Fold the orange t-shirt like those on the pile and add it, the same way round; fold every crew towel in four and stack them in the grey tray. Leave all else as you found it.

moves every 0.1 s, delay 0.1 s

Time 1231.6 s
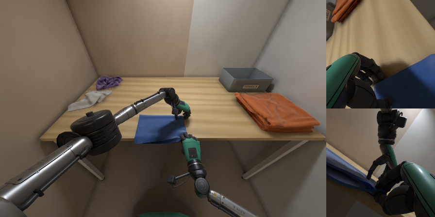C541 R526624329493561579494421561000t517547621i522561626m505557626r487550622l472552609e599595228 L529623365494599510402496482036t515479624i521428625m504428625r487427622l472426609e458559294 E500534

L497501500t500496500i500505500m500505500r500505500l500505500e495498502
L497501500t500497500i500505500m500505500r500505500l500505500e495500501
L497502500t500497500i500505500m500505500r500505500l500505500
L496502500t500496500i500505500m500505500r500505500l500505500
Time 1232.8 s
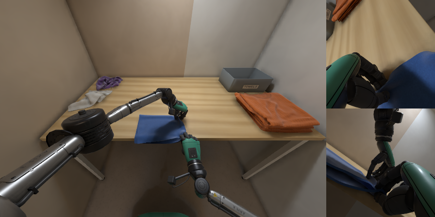C541 R526624329493561579494421561000t517546621i522561626m505557626r487550622l472552609e599595228 L525623365494599510402496482008t514467625i521443626m504445626r487447622l472444609e452559295 E500534

L497504501500500500500i500502498m500507499l501504500
Lt502480493i499514495m500506496
Lt504464485i498523492m501510494
Lt507453475i497529487m501513492l500501500
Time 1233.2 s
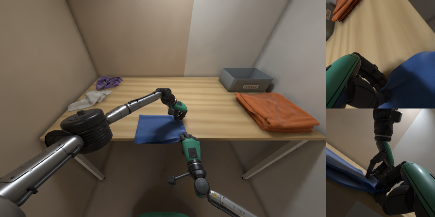C541 R526624329493561579494421561000t517546621i522561626m505557626r487550622l472552609e599595228 L525623365495599510402497482007t515469625i522445626m504449627r487452622l472450609e451559295 E500534

Li497527486
hold
Lt507455474
Li497527486
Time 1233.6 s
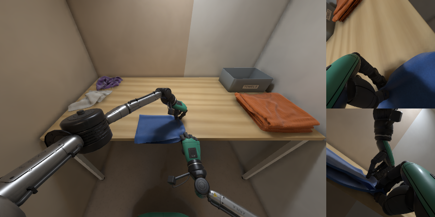C541 R526624329493561579494421561000t517546621i522561626m505557626r487550622l472552609e599595228 L525622365495599510402497482001t514465624i521448626m509449626r487453622l473451609e451559295 E500534

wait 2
R500502500499500499500 L498504500
R499501500500500498500 L498503500
R499498501500500496500 L498500501501499501500
R498494501501500493500 L498497501t507455475
R497490501501500490500 L498493500501499501500
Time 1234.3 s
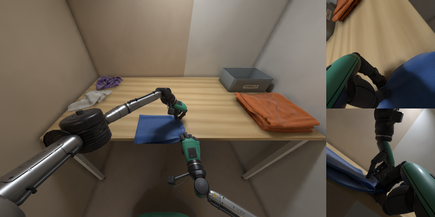C541 R525624328494561579492421561000t517546621i522561626m505557626r487550622l472552609e599595228 L524622365494599510402496481001t514465624i522448626m509449626r487453622l473451609e450559295 E500534

R495487501502500489500 L497489500501498501500
R494485501503499486500 L496486500502498501500
R493485500503499484500 L495484500502498502500
R492486500502499483500e499500508 L495484500
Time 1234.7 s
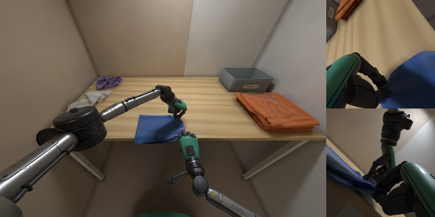C541 R524619329504559581479421558000t517546621i522561626m505556626r487550622l472552609e598596229 L523618365493599512402495479001t515465624i522448626m509448626r487453622l473451609e447557295 E500534

R492486500502499483500 L494484500500500501500
R492486500503499483500 L492484500
R490487500503498483500 L491484500
R489486500503498483500 L490485500500500499500
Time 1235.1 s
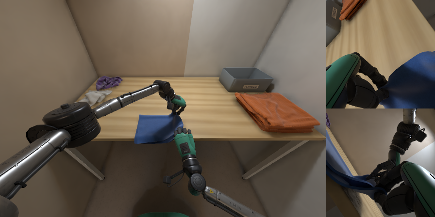C541 R521613329516553583460427555000t518546621i522561626m505556625r487550622l472552609e597596232 L520612365491599513403494478001t514465624i522448626m509448626r487453622l473451609e443554296 E500534

R488486500503498483500 L489486500500500498500e485494500
R487486500502498483500t503532480 L488487500500501497500e483494500
R486487501502498483500 L487487500500501497500e483496499
R486488501502498483500 L486488500500500497500
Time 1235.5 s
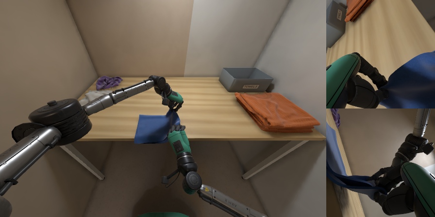C541 R517607329526545586442437551000t518547621i522561626m505555625r487550622l472552609e595597236 L516606365494599513402497478001t514464624i522448626m509448626r487453622l473451609e437552296 E500534

R485489500502498483500 L487488500501500497500
R485490500502497483500 L486490500501501496500
R485492500502497483500 L485491500501501495500
R486493501501497483500 L484492500501501494500
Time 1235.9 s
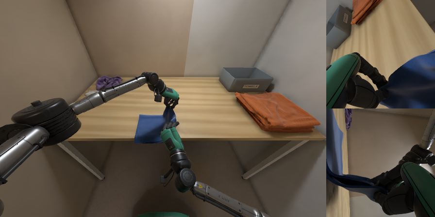C541 R511602329533535588427451547000t518547621i522561626m505555625r487550622l472552609e591599240 L511601365498599514402501479001t515464624i522447626m509448626r487453622l473451609e430552295 E500534

R485494500501498484500e491500514 L484492500501501495500
R486494500501498485500 L485494500501501495500
R488495500501498487500 L487495500501500496500
R490497500500498490500 L490497500500500497500
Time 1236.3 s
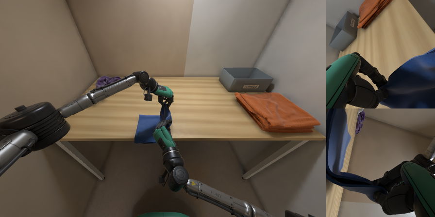C541 R506600330537526589417467544000t519547621i522561626m505555625r487550622l472552609e587599245 L506598365505599516402508480001t515464624i522447626m509448626r487453622l473451609e423553292 E500534

R492498500500498492500 L492496501500500497500
R495499500500499495500 L495498500
R497499500500500497500 L496499500
R499500500500500498500
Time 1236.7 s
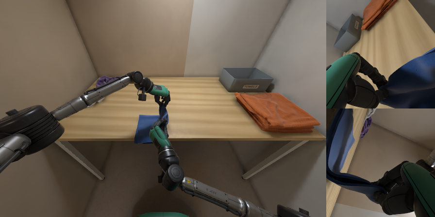C541 R502598330538520590412479542000t519547621i522561626m505554625r487550622l472552609e585600248 L502597365510598516403513480001t515464624i522447626m509448626r487453622l473451609e420554291 E500534

hold
hold
hold
R499500500 L499499500500500499500
R498500500500500499500 L498499500
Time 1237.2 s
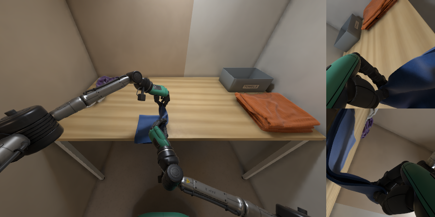C541 R502598330538519590411480542000t519547621i522561626m505554625r487550622l472552609e584600248 L501597365510598516403513480001t515464624i522447626m509448626r487453622l473451609e419554291 E500534

R497500500500500497500 L495500500501501498500
R496499500500499496500 L494500499501501498500
R494500500500499494500 L491501500501500498500
R492500499500499493500 L489501500500500497500
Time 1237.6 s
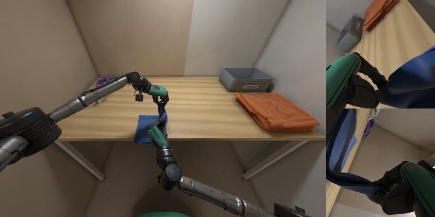C541 R501598330539518590411483542000t519547621i522561626m505554625r487550622l472552609e583600249 L500597365512598517403515481001t515464624i522447626m509448626r487453622l473451609e418555290 E500534

R491501500500499491500t502531480 L487501500500501496500
R490501500500499490500 L486501500501501495500
R489502500500498489500 L485502500501501495500m496515492
R488502500500498489500 L485503500501501495500
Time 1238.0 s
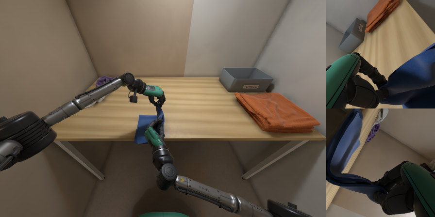C541 R498599330539513591409493540000t519547621i522562627m505554625r487550622l472552609e580600251 L496597365517597517404520482001t515464624i522447626m509447626r487453622l473451609e414557287 E500534

R488502501500498489500 L485503500501501496500
R488502500500499490500 L486503500501500496500
R489503500500499490500 L487504500501500495500i496529485e491504493
R488503500500498489500m499488494 L487506500501501495500
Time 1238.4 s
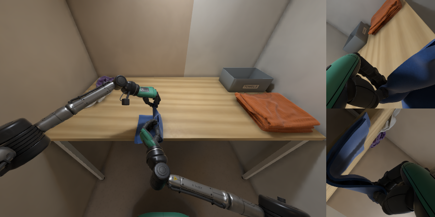C541 R492599330538506592408508538000t519547621i522562627m505554625r487550622l472552609e576601254 L489598365524595519405527483001t514463624i522447627m505447627r487453622l473451609e410560284 E500534

R488503500500498489500 L486508500501501495500
R488505500499498489500i498470487 L486509500501501495500
R488507500499498489500t502532480r500499500l500499500 L487509500501501494500
R488508500499498489500 L488510500501501494500m500516491
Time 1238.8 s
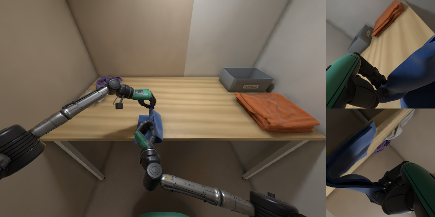C541 R487601330537501593409523536000t519547621i521562627m502549623r487550622l472552609e572601256 L484601365531593520407534485001t514463624i522447627m505447627r487453622l473451609e407563281 E500534

R488509500499498490500t502532479i498469486 L488510500501501495500
R487510500499498490500 L488509500501500496500
R487511500500498490500r500499500 L488509500501500496500
R486511500500498490500e487498507 L489510500501501496500t507457475
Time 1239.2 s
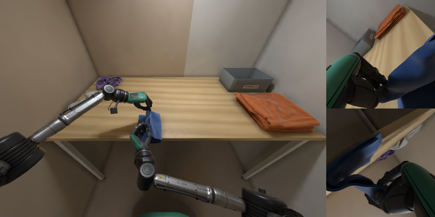C541 R483604330534497594412535533000t519548621i521562627m503548623r487549622l472551609e567601258 L480605365537590521410540486000t514462624i522446627m503448626r487453622l473451609e407567278 E500534

R486512500499498491500e487498507 L491509500501501496500
R487511500499499492500 L493508499501501497500
R490510500499499493500 L494506499500500498500
R492508500499499495500m502494497l500499500 L495505499500500498500
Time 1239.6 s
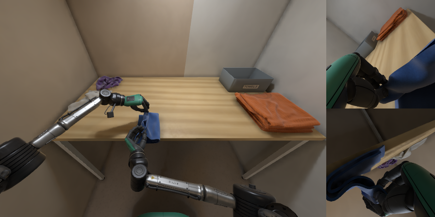C541 R477609331531492595417547531000t520548621i522562627m503548622r487548622l472551609e562600260 L476608365543588522412546487000t514462624i522446627m503448626r487453622l473451609e407570277 E500534

R494506500500499497500 L496503500
R496503500500500498500
R499502500 L499500500
L500500500
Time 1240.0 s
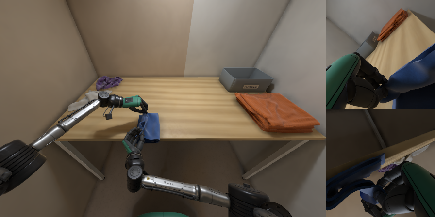C541 R474612331530490595420552530000t520548621i522562627m504548623r487548622l472550609e559600261 L474610365545587522413548488000t514462624i522446627m503448626r487453622l473451609e407571276 E500534

hold
hold
R499500500 L499500500
R498502500500500499500 L498502500501500499500
R496504500500500497500 L497504500
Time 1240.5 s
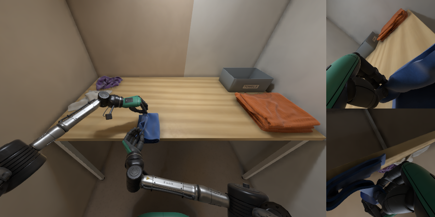C541 R474612331530491595421553530000t520548621i522562627m504548623r487548622l472550609e559600261 L474610365544587522413548488000t514462624i522446627m503448626r487453622l473451609e407571276 E500534

R495506499500500496500 L496506499500501498500
R495507500500500496500 L495506499500501498500
R496507500500500496500 L496507499500500498500
R496506500500500496500 L497507500501500498500
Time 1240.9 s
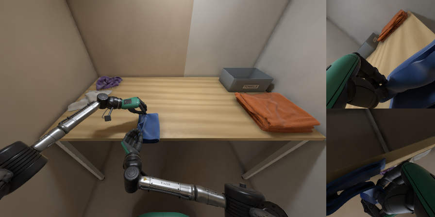C541 R472614331530489595423556530000t520548621i522562627m504548623r487548622l472550609e556600261 L472612365547586522414550488000t514462624i522446627m503448626r487453622l473451609e407572276 E500534

R497506500500500495500 L497508500501500498500
R498506500500500495500 L496508500500501498500
R498505500500500496500 L497508500500501498500
R498504500 L498506500500500498500
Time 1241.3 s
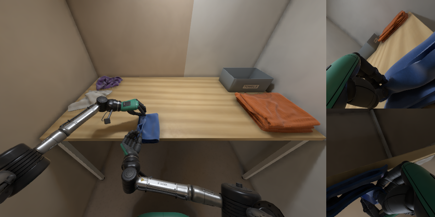C541 R471617331529487595427561531000t520548621i522562627m504548623r487548622l472550609e554600261 L471615365549584523415552489000t514462624i522446627m503448626r487453622l473451609e409574275 E500534

R499502499500500498500 L499504500
R500501499
hold
hold
